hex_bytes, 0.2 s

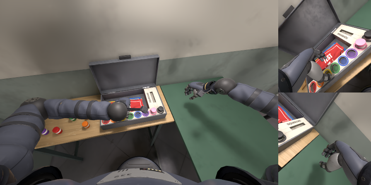R 318 528 386, 0 100 0, -36 0 93, 20, tips 15 29 124, 21 65 125, 4 64 125, -13 65 121, -28 66 109. L -68 540 286, 0 100 0, 3 0 -100, 54, tips 15 -12 125, 24 -81 125, 6 -81 126, -10 -40 66, -21 -39 60. Base. Head 0 52. Camera 676, 0 79 62, 100 0 0

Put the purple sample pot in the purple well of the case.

800800800800800800C9280080080080080080080080080080080080080080080063B83E8048068037826F5800800800800800800800800800800800800800800800800800800800800
